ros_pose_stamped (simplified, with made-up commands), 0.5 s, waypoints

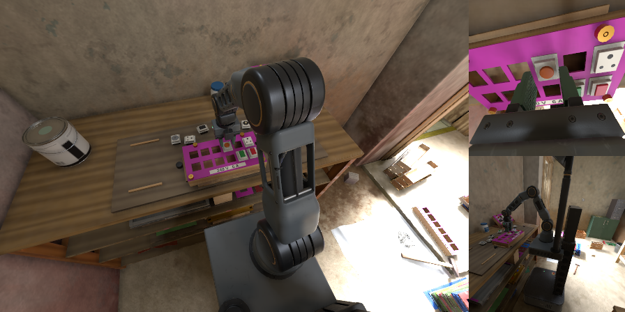R 476 33 104, 0 0 -100, -2 -100 0, 37. Base. Camera 9 145 677, 55 -17 -82, -30 -96 0
pose: {position: {x: 0.4763, y: 0.0332, z: 0.1041}, orientation: {x: 1.000, y: -0.010, z: -0.001, w: 0.001}}
gripper: {position: 0.0368}
base: {forward: 0.0000, left: 0.0000, turn_left: 0.000}

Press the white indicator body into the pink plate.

pose: {position: {x: 0.5919, y: -0.0837, z: 0.0826}, orientation: {x: 0.996, y: -0.088, z: -0.001, w: -0.001}}
gripper: {position: 0.0458}
